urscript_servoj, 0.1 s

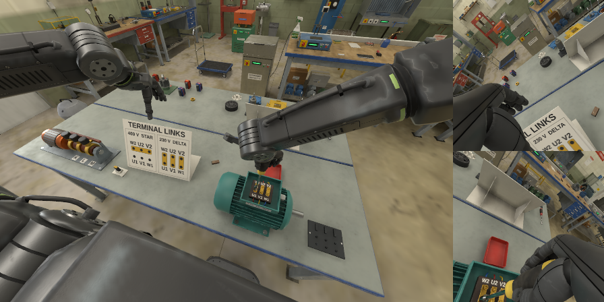R joints 126 2 -123 116 85 -72 133, 428 17 405, -5 -1 -100, 91 -40 -4, 21, tips 13 22 105, 17 53 105, 3 59 105, -10 51 102, -23 53 91. L joints 7 110 4 125 84 -64 53, 443 373 527, 0 0 -100, -98 -21 0, 81, tips 13 10 103, 18 -89 104, 3 -90 105, -11 -90 102, -24 -88 86. Torso joints 936. Base. Camera 126 31 802, 61 21 -77, 33 -94 0
servoj([2.1906, 0.0268, -2.1422, 2.0163, 1.4759, -1.2589, 2.3191]) # right
rq_move(187) # right
set_thumb([0.013, 0.022, 0.105]) # right
set_index([0.017, 0.053, 0.105]) # right
set_middle([0.003, 0.059, 0.105]) # right
set_ring([-0.010, 0.051, 0.102]) # right
set_little([-0.023, 0.053, 0.091]) # right
servoj([0.1255, 1.9129, 0.0702, 2.1737, 1.4598, -1.1106, 0.9252]) # left
rq_move(0) # left
set_thumb([0.013, 0.010, 0.103]) # left
set_index([0.018, -0.089, 0.104]) # left
set_middle([0.003, -0.090, 0.105]) # left
set_ring([-0.011, -0.090, 0.102]) # left
set_little([-0.024, -0.088, 0.086]) # left
set_torso([0.936])
set_base([0.000, 0.000, 0.0000])

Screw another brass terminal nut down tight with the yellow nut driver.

servoj([2.2012, 0.1490, -2.1395, 2.1345, 1.2832, -1.1198, 2.0588]) # right
rq_move(235) # right
set_thumb([0.014, 0.050, 0.094]) # right
set_index([0.017, 0.040, 0.100]) # right
set_middle([0.004, 0.049, 0.101]) # right
set_ring([-0.009, 0.048, 0.101]) # right
set_little([-0.023, 0.052, 0.091]) # right
servoj([0.1255, 1.9135, 0.0711, 2.1778, 1.4583, -1.1103, 0.9298]) # left
set_base([0.000, 0.000, 0.0002])
